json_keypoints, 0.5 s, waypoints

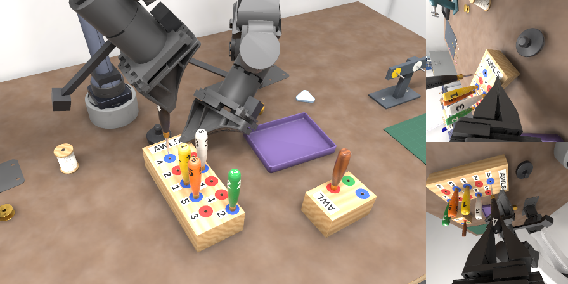R 218 19 160, 2 57 -82, -100 5 2, 17. L 194 60 55, 19 -71 -68, -25 63 -73, 0. Camera 632 -168 504, -61 40 -69, 54 84 0
{"right": {"points": [216.0, -50.1, 258.6, 236.3, 17.8, 160.0, 199.6, 19.8, 160.7]}, "left": {"points": [171.6, 145.5, 136.3, 191.6, 66.7, 47.4, 196.7, 54.1, 62.0]}}

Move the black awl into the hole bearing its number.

{"right": {"points": [215.7, -48.8, 245.2, 230.9, 19.5, 146.8, 204.2, 20.9, 147.3]}, "left": {"points": [171.5, 145.5, 136.2, 191.7, 66.7, 47.4, 196.7, 54.1, 62.0]}}
